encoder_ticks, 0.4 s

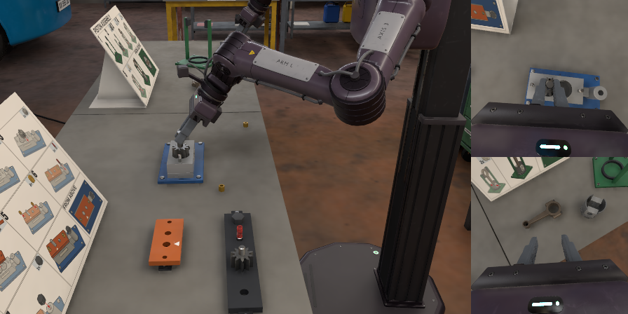R joints 76 86 -80 127 -70 -32 -34, 463 -369 200, 51 -19 -84, -34 -94 0, 45. L joints 31 46 -40 104 -57 -57 -70, 565 229 98, 57 8 -82, 14 -99 1, 13. Torso joints 787. Base. Camera 369 1248 576, 5 -89 -46, -100 -6 0
2918,3022,1133,3497,1256,1685,1661,45,2398,2576,1588,3233,1399,1398,1253,13,787,0,0,2048

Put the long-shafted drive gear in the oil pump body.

2918,3022,1133,3497,1256,1685,1660,45,2395,2579,1578,3230,1423,1399,1240,0,788,0,0,2048
